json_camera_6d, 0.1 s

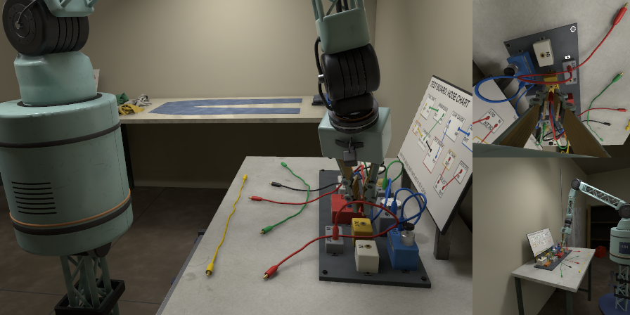R 283 100 916, 26 73 63, -86 -12 50, 12. Base. Camera 501, -5 -95 -31
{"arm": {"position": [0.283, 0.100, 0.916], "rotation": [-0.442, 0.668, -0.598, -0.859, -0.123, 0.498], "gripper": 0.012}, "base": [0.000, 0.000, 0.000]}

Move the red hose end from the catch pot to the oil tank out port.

{"arm": {"position": [0.284, 0.114, 0.919], "rotation": [-0.442, 0.667, -0.600, -0.858, -0.118, 0.500], "gripper": 0.000}, "base": [0.000, 0.000, 0.000]}
